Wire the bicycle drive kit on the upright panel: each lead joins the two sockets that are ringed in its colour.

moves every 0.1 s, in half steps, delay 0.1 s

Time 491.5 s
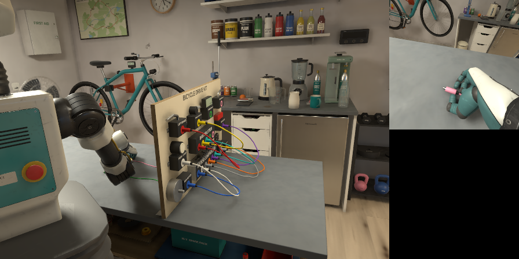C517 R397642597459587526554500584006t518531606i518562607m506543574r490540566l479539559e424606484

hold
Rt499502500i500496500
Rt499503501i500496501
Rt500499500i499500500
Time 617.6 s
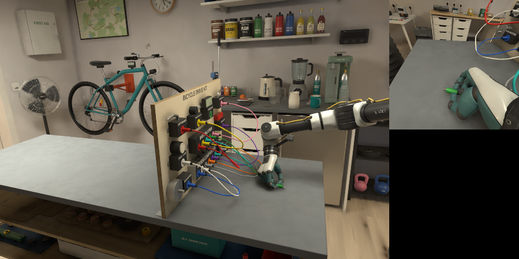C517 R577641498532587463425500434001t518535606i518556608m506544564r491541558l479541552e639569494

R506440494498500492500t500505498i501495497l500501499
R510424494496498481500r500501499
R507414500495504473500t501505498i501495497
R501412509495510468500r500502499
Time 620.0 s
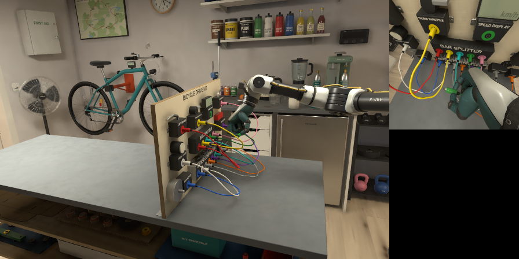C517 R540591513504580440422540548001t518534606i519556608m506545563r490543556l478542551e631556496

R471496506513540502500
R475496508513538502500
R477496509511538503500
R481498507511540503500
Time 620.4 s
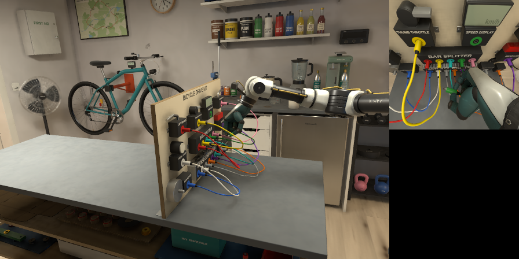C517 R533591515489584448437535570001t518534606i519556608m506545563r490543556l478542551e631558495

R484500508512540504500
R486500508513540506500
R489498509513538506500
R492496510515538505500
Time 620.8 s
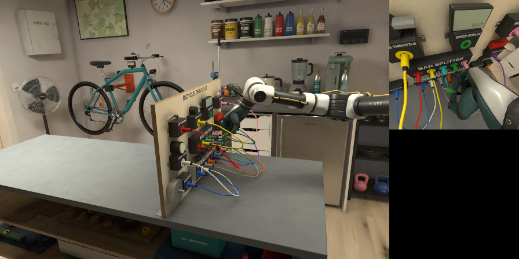C517 R529591518473588460458526587001t518534606i519556608m506545563r490543556l478542551e631561495

R495494510514536508500
R497494511516536507500t500506497
R503490512517538509500t500505498
R503488510517538509500t500506497
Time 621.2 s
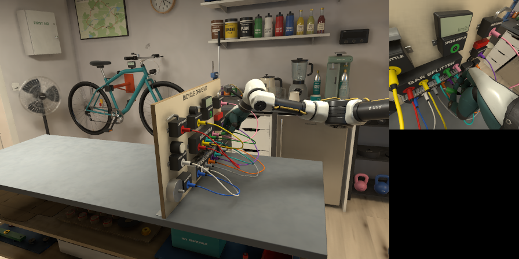C517 R527591521461589477480516597001t517534606i519556608m506545563r490543556l478542551e629567493

R509482511517536509500t500505498
R512478509516536507500
R516470511517536506500
R521468511519536505500
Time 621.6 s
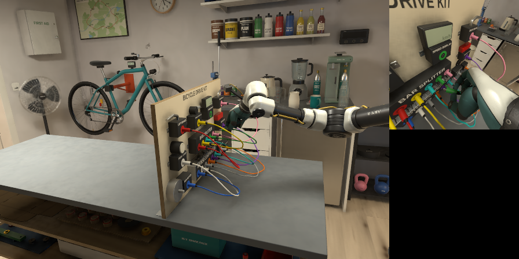C517 R529587525453588498504505600001t517534606i519556608m506545563r490543556l478542551e626574489

R525460511519536505500t501507497i502493497
R527452510518536503500t501508496i502492496
R531440512516538500500t501509496i502491495
R531436512514538496500t501510495i501490494
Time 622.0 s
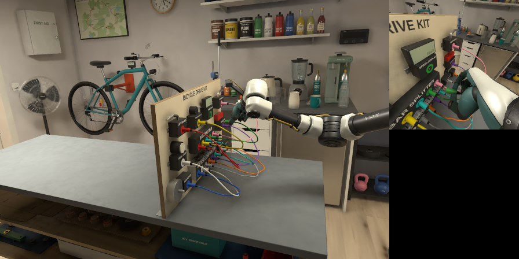C517 R533579528453586521529493595001t517534606i520556608m506545563r490543556l478542551e620580483

R511450514510532494500t501511495i501489494
R487474517507524491500
R465500519
R457516518t502512494
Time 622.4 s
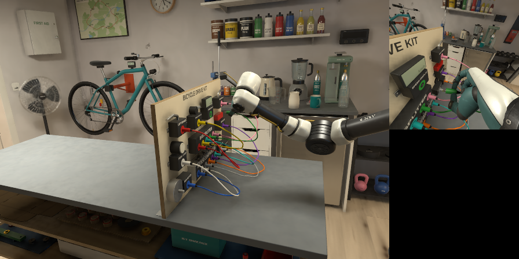C517 R534572532462586534547486587001t516534606i522556608m506545563r490543556l478542551e605581474

R464516517
R472510512
R487500505t504510494i498491494
R496498500t503507496i497494496
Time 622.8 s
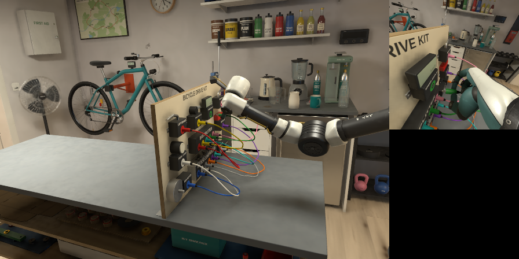C517 R527575535463586535547485587001t516534607i523556608m506545563r490543556l478542551e597580468

Rt503505497i498495497
hold
hold
hold
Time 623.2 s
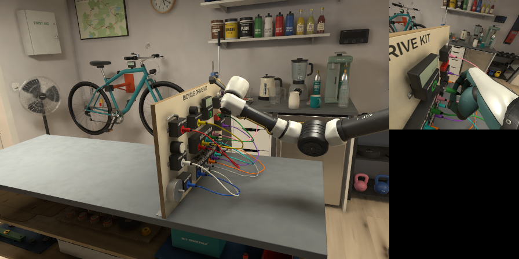C517 R526575536462586535547485587001t518534606i519556608m506545563r490543556l478542551e596579467

hold
hold
hold
R491494501
R478494506
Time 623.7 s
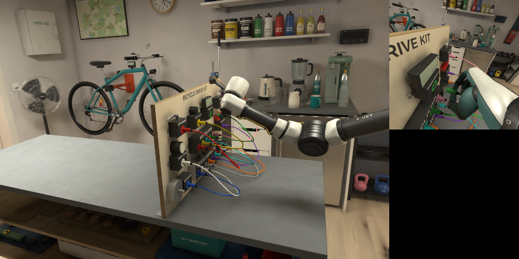C517 R526575536462586535547485587001t519534606i519556608m506545563r490543556l478542551e596579467

R476494507
R483496506
R489496504
R490496503
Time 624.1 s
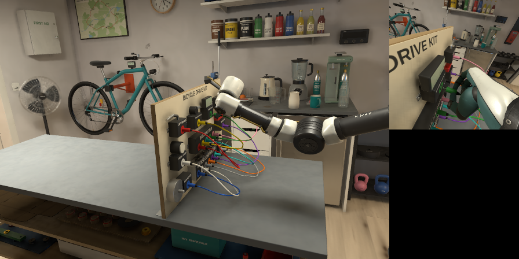C517 R522575537463586535547485587001t519534606i519556608m506545563r490543556l478542551e591576464

R492494502
R492496502
hold
Rt501506498i501493496
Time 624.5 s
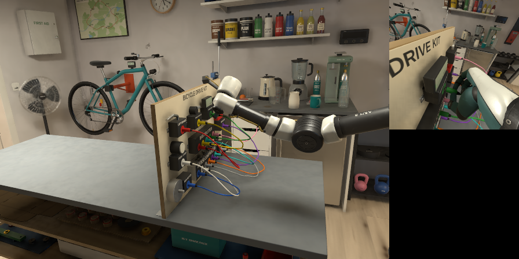C517 R520575538463586535547485587001t518535606i519556608m506545563r490543556l478542551e589574463

Rt501508497i501492495
Rt501509497i501491495
Rt502510496i502490495
R493496500t503516492i504484490m500500501r500500501
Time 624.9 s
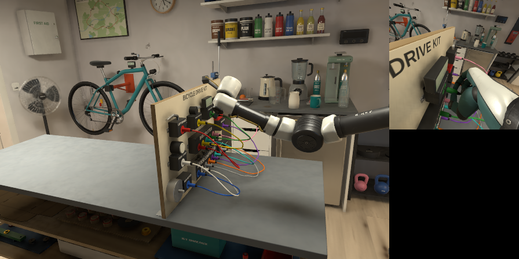C517 R520575538462586535547485587001t517535606i518556608m506545563r490543556l478542551e589574463

R485494502t504523486i505479484
R479494503500500500500i505478484
R475494501t505523486r500500499
R474496499i505478483m500500499
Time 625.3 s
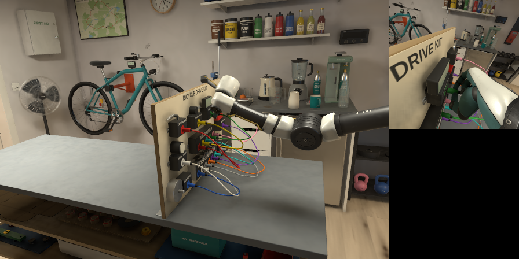C517 R519575539463586535548485587000t514536605i519556608m506545563r490543557l478542551e587572462

Rt507522486i505478484
R486498499
R493498500
R497500499
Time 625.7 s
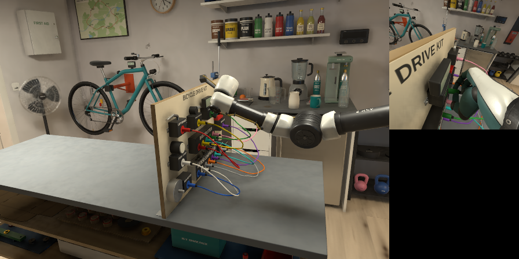C517 R518574539463586535548485587000t512537605i518557608m506545563r490543556l478542551e586570461

hold
hold
hold
R496500498
R498502497
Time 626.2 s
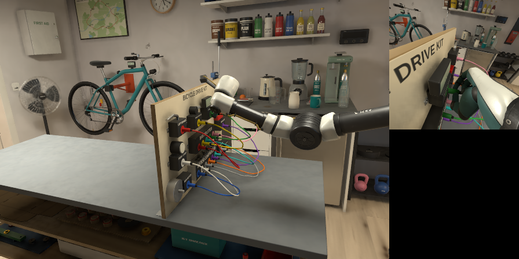C517 R518574539462586535547485587000t513537605i519557608m506545562r490543556l478542551e587571462

R493502500
R487502501
R479500501
R476500498
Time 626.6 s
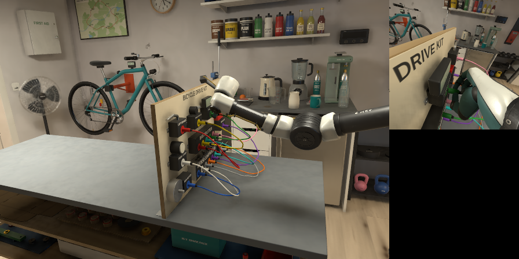C517 R518575539463586535548485587000t513537605i519557608m506545562r490543556l478542551e587571462

R478500499
R483498499
R490498499
R497500499
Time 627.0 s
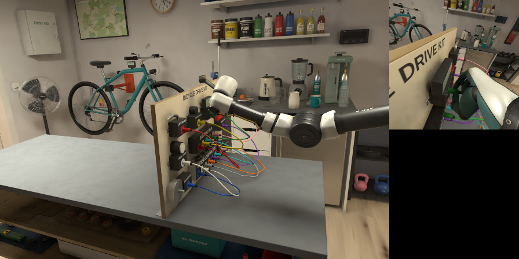C517 R517575540463586535548485587000t513537605i518557608m506545562r490543556l478542551e585569461

R497500499
hold
hold
R498498497t504512494i503487493
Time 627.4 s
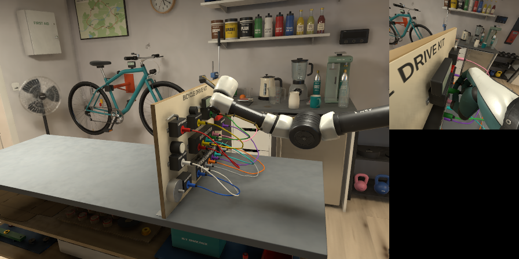C517 R517575540462586535548485587000t513537605i519557608m506545562r490543556l478542551e586570461

R501498495t500500499i500499500
Rt500498500i500502500
R501500495t500496501i500504500
R504498495t501493501i499507499m500499503r500499502l500499501
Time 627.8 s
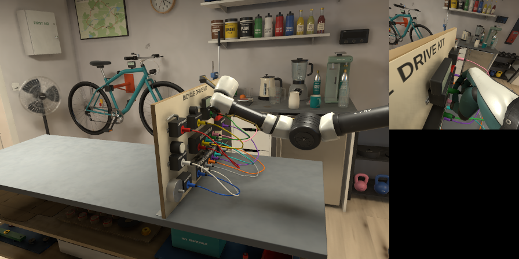C517 R517575539462586535547485587002t513535605i518559608m506545562r490543556l478542551e587571462

R506494494t503493501i499507499m500499507r500497503l501497503
R507488496t503498500m500498507r500498506l500499504
R509486495t503500500i500501500m500499507r500499504l500499503
R511478491i500499500m500500505l500501504
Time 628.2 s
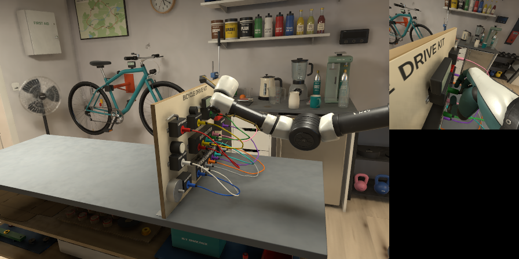C517 R518574539463586535547485587011t516529606i517566607m506543569r490540560l478540554e587571462

R515470486r500500502l501499504
R521454480i500499500m500501502r500500502l501499504
R526442470501500502500t501499500i500501500r500500502
R528446446509500507500r500500502
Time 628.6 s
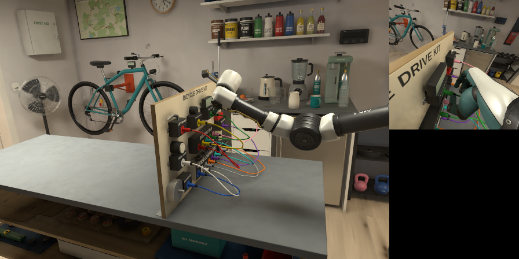C517 R521568536462586535547485587010t517529606i518565607m506543574r490540563l479539559e588572463

R529464420514498512500r500500502
R531482400520496518500r500500502
R533492392523496523500
R538502389525494527500
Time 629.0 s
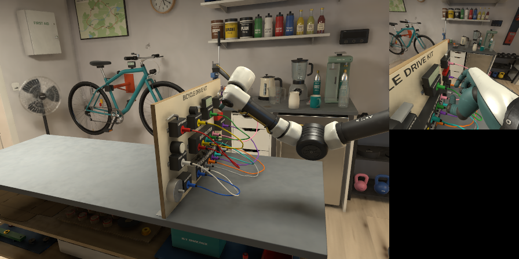C517 R526561521454578543547481586011t518528606i518566607m506544574r490540566l479539559e593581462

R543508388525492527500
R550512393524492528500
R554512395522492529500
R558514402519490528500
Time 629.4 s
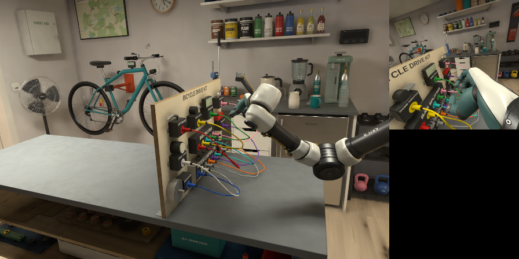C517 R534563501439560552548475584011t518528606i518566607m506544574r490540566l479539559e604597458

R556514411518488526500
R550510428515490521500
R540506446510492517500
R532504460507494512500
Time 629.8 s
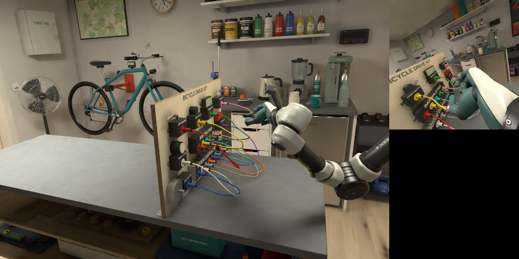C517 R544565485427543553546473585011t518528606i518566607m506544574r490540566l479539559e617611449

R526504470506496510500
R515500482
hold
hold
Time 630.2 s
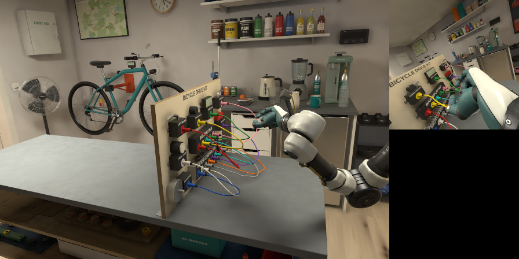C517 R548565480423537553546473585011t518528606i518566607m506544574r490540566l479539559e624615444

hold
hold
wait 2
R500498496
hold
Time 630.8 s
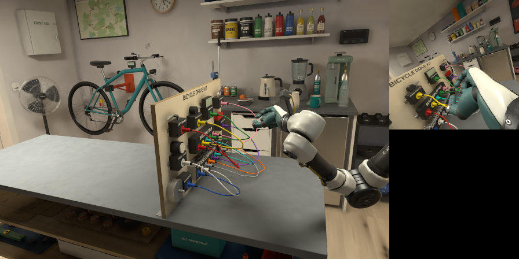C517 R548565480423537553546473585011t518528606i518566607m506544574r490540566l479539559e623615444

hold
hold
hold
hold
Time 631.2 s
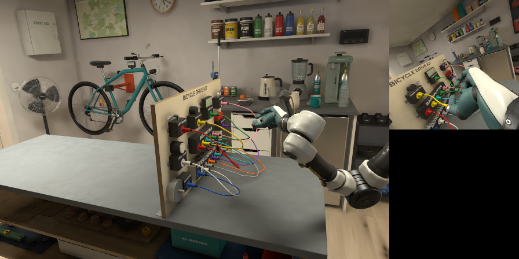C517 R547566480423537553546473585011t518528606i518566607m506544574r490540566l479539559e623615444

hold
hold
hold
hold
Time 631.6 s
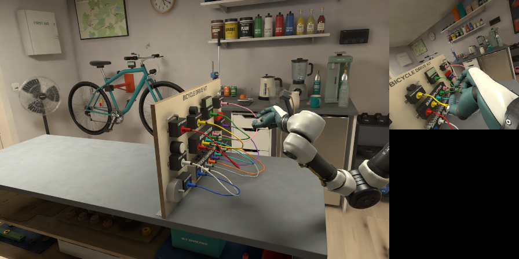C517 R547566480423537553546473585011t518528606i518566607m506544574r490540566l479539559e623615444

done
